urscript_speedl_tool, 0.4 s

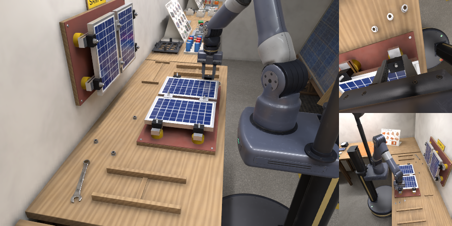R 188 519 1195, -1 100 0, 98 1 -20, 35. Base. Camera 604, 0 52 86, 100 -1 0

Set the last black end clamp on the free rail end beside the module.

speedl(in_tool([-0.002, 0.000, 0.026, 0.00, 0.00, 0.00]), a=5)
rq_move(189)
set_base([0.000, 0.000, 0.000])
